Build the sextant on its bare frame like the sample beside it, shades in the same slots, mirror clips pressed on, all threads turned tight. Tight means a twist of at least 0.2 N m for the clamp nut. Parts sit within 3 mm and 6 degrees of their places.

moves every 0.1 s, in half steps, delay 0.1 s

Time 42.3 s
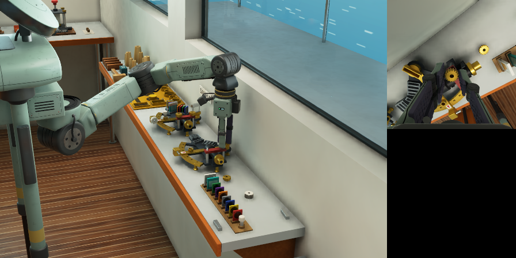C522 R521666639500600500469500405029e455633693

R500500500500392500500
R500500500500384500500
R500500500500382500500
R500500500501382498500
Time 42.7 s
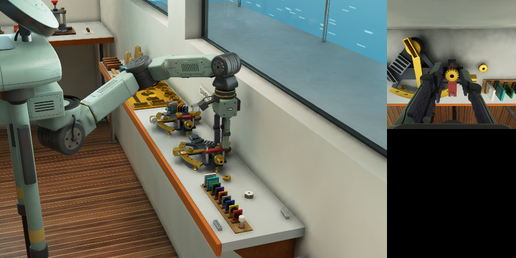C522 R521667639500600500542501409031e453628693

R500500500501382498500
R500500500500382500500
R500498500500382500500e497490498
R500500500500382500500
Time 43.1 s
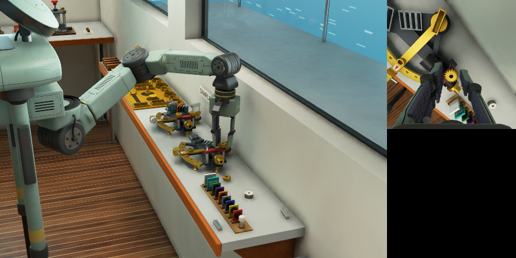C522 R521667639499600501596501472031e450622692

R501500498501384498500e502504501
R500500500501384498500
R500500500499382497500e502510504
R500500500500390500500
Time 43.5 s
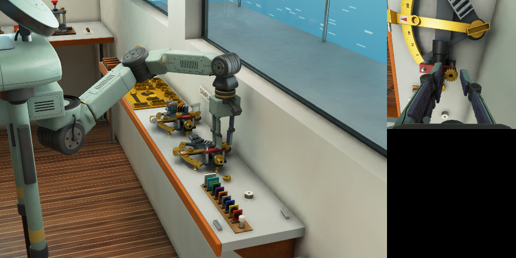C522 R521667639500600501584500554031e450621692

R500500500500430500500
R500500500500472500500
hold
hold
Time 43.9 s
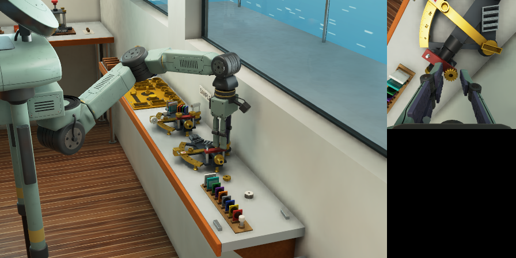C522 R521667639500600500554500584031e450620692

R500500500500550500484
R500500500500598500500
R500500500500620500500
R502500501500622500500
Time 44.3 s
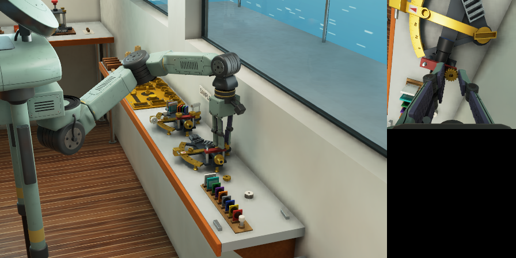C522 R521667639500600500586500552024e451623693

R502500501500620500500
R502500501500622500500
R502500501500622500500e504512501
R501500503500620500500e503504499
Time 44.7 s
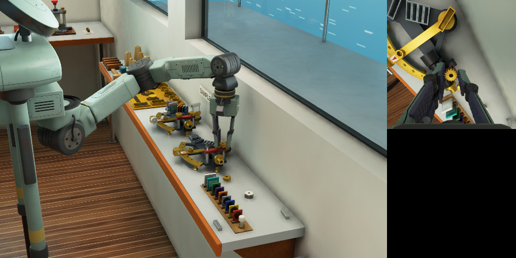C522 R521667639500600500594500467023e454630693

R501500503502618501500e503504499
R501500503502620501500e498494499
R502500501500622500500
R502500501500618500500e503504499
